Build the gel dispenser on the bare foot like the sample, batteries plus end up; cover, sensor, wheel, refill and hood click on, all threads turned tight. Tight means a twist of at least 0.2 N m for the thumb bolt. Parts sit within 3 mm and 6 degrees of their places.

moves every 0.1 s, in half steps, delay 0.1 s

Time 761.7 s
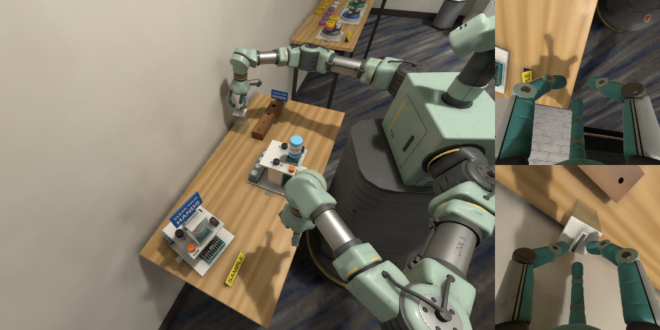C553 R476678479485599505467500406030t500477646i520511647m480511647e555625481 L524671316500600500595500531036t500526646i522487646m478487646e559609254

hold
hold
R502514499
R502528499
R504540498
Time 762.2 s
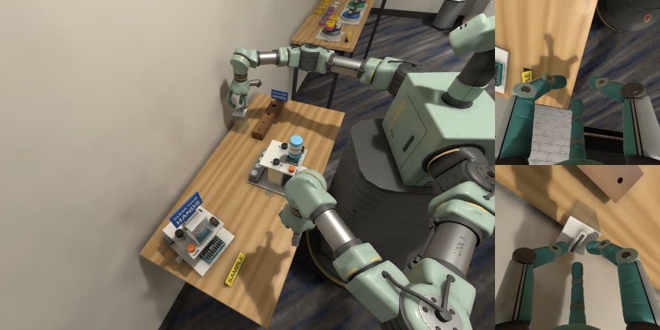C553 R476679479485599505467500406030t500477646i520511647m480511647e555626481 L524671316500600500595500531036t500526646i522487646m478487646e559609254

R504538498t500504500i496498500m504498500
R504528498t500505500i495497500
Rm505497500
Rt500505500i495497500m505497500
Rt500505500i496498500m505497500
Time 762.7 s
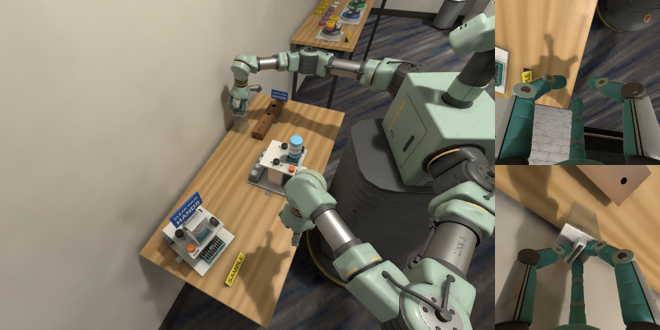C553 R476685478485599505467500406021t500482647i516509647m484509647e555629481 L524671316500600500595500531036t500526646i522487646m478487646e559609254

Rt500499500i496498500m505497500
Rt500499500i495497500m505497500
Ri499500500m506497499
Rm506496499
Ri501501500m506496499
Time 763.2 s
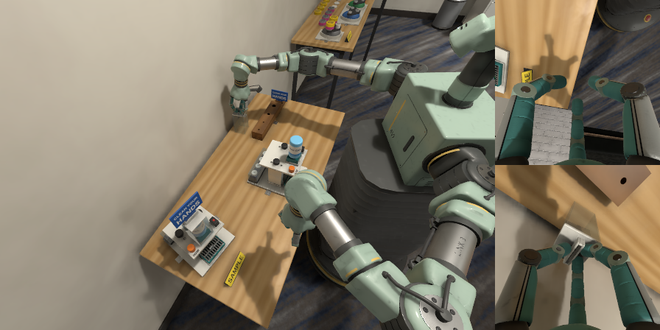C553 R476685478485599505467500406014t500481647i512507647m490506647e555630480 L524671316500600500595500531036t500526646i522487646m478487646e559609254

Rm506496499
Rt500505498i496498498m505496497
Rt500511495i488494493m511492491
Rt500517492i481490488m518488486
R504494503t500517492i483489489m518487486
R504476500500498500500t500516492i486490491
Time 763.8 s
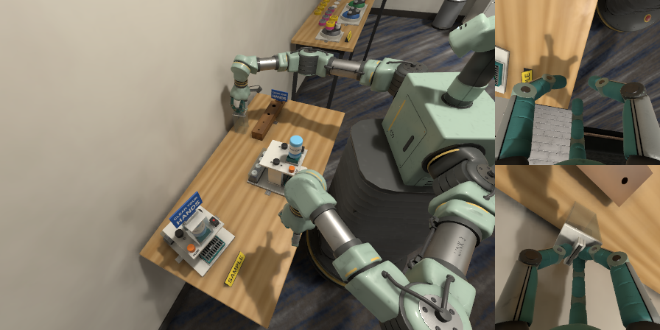C553 R476686478485599505467500406006t500484646i507506644m495506646e555630480 L524671316500600500595500531036t500526646i522487646m478487646e559609254

R504450500500496500500i487490491
R506412495500488500500m516486487
R511380487500482500500i488490491
R528364463500468500500
R550366436500456500500
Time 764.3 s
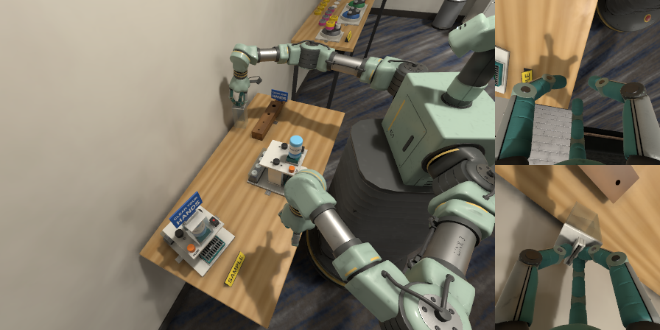C553 R476672477485599504473500404006t500483646i507505644m495505646e555623481 L524671316500600500595500531036t500526646i522487646m478487646e559609254

R568380409500448500500
R582394392502444499500
R586402383502444499500i488490492m515485487
R590408377502442499500
R590410377500442500500
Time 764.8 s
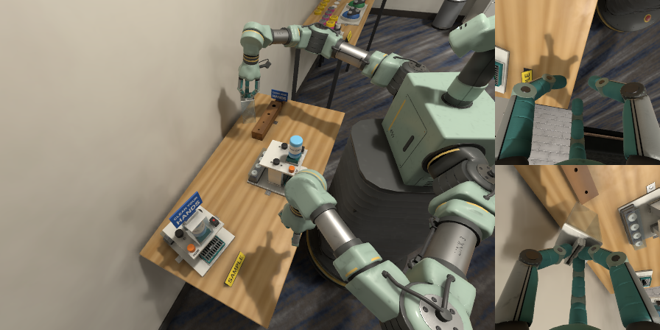C553 R490649458484599500510501400006t500483646i507505644m495505646e561610487 L524671316500600500595500531036t500526646i522487646m478487646e559609254

R590410377500442500500e498454483
R590408377500442500500i489489492m515485487
R590408377502442499500
R590410379502442499500
R588410378502442499500
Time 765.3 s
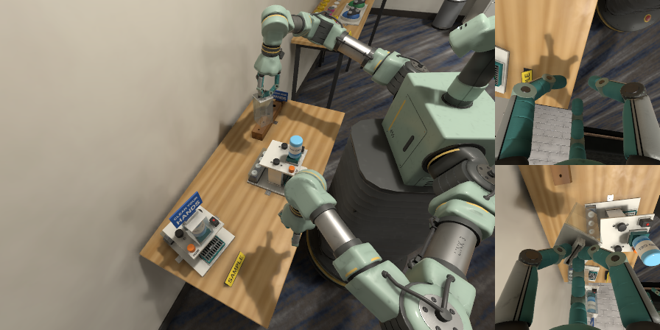C553 R507631433485599495548503413006t500483646i507505644m495505646e562599484 L524671316500600500595500531036t500526646i522487646m478487646e559609254

R589410380500442500500t500517491m514484487
R589410380500442500500
R589410380500444500500
R587416381500446500500
R578450394500454500500i491489492
